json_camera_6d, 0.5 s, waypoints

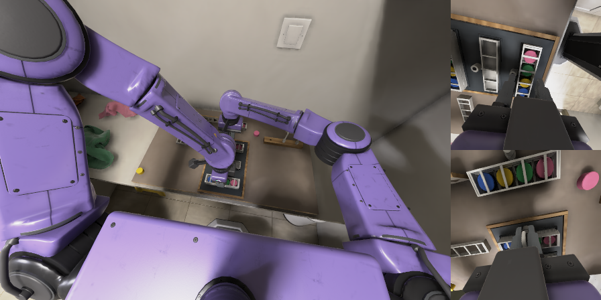R 21 -57 698, 0 52 86, 98 16 -9, 12. L -13 108 580, 0 51 86, -17 85 -50, 44. Base. Head 9 59. Camera 627, 0 -51 -86
{"right": {"position": [0.021, -0.057, 0.698], "rotation": [0.181, -0.842, 0.508, 0.983, 0.155, -0.094], "gripper": 0.012}, "left": {"position": [-0.013, 0.108, 0.580], "rotation": [0.985, 0.147, -0.086, -0.171, 0.846, -0.505], "gripper": 0.044}, "base": [0.000, 0.000, 0.000], "head": [0.151, 1.030]}

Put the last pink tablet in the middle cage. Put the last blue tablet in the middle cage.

{"right": {"position": [0.021, -0.057, 0.697], "rotation": [0.181, -0.842, 0.509, 0.983, 0.155, -0.094], "gripper": 0.026}, "left": {"position": [-0.013, 0.108, 0.580], "rotation": [0.985, 0.147, -0.086, -0.171, 0.846, -0.506], "gripper": 0.044}, "base": [0.000, 0.000, 0.000], "head": [0.152, 1.029]}
